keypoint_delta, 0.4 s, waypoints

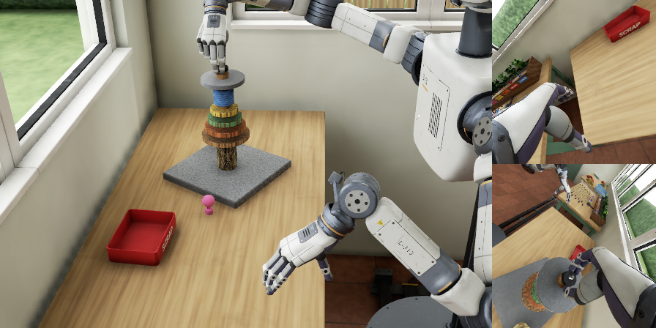R -90 612 1552, 0 100 0, -12 0 -99, 31, tips 17 23 124, 23 69 125, 7 69 126, -10 43 56, -22 42 51. L 78 798 895, 0 100 0, 100 0 10, 96, tips 15 12 123, 21 -106 124, 4 -106 125, -13 -107 122, -28 -104 102. Base. Camera 958, -2 51 86, 100 3 0

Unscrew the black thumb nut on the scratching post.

R503499501545501483457501517t499496500i500504500m500506500r500498506l500498505 L502498501500500500500500500 B500500500
